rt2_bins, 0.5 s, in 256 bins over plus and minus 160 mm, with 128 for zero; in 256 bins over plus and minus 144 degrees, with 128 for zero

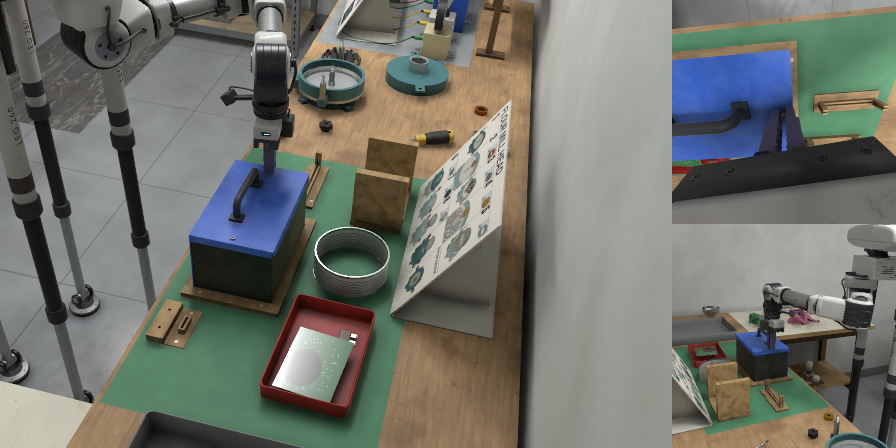R 614 32 155, 0 0 -100, -37 93 0, 8. Base. Camera 1190 -965 967, -30 71 -64, 90 44 7

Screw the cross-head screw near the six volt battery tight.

0 128 128 128 128 128 138 255 128 128 128
